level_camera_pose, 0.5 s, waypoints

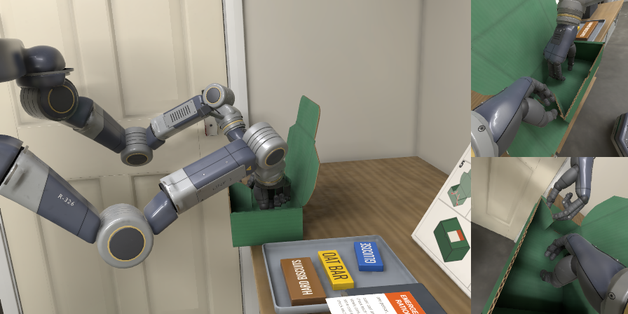R 46 409 932, 2 100 4, 13 -4 99, 29, tips 15 24 124, 24 69 125, 6 69 125, -10 40 66, -21 39 59. L 0 364 1054, -17 97 -17, -85 -6 53, 14, tips 15 -32 124, 24 -62 126, 7 -61 125, -10 -40 66, -21 -39 60. Base. Camera 1247, -2 27 96, 100 6 0
R511602483502600504513496599029t500500500i500500500m500500500r500500500l500500500 L500591514483597483415494553014t500500500i500500500m500500500r500500500l500500500 B500500500

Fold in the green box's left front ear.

R511607483501600505513495599031t496498500i501500500 L498591506482597483416493554014t499501501i500500499l500499500
